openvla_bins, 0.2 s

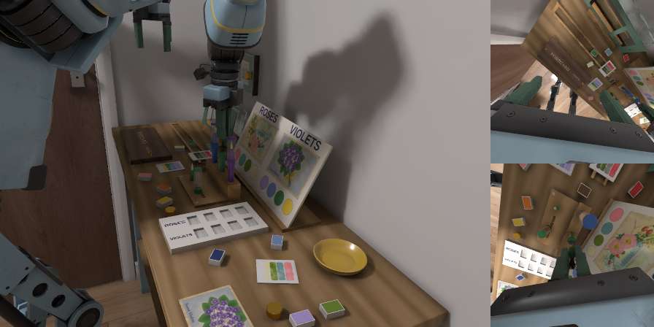R -55 -78 884, -4 91 41, 46 -35 82, 13. L -282 -362 1084, -4 91 41, 82 26 -50, 110. Base. Camera 443, 4 -91 -41

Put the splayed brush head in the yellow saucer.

131 113 116 127 162 143 0 128 128 128 128 128 128 255 128 128 128
